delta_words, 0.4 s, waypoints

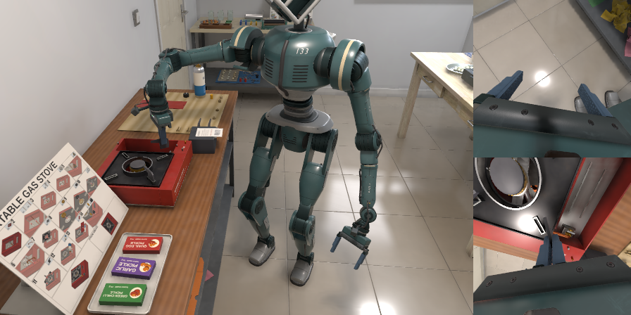R -286 671 1197, 0 100 0, -47 0 88, 4. L 439 1150 1043, -41 84 -34, -61 2 79, 110. Base. Camera 1618, 0 53 85, 100 1 0

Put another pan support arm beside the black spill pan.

R left 5 down 11 near 33 ccw 12 close 4 L right 0 B500500500
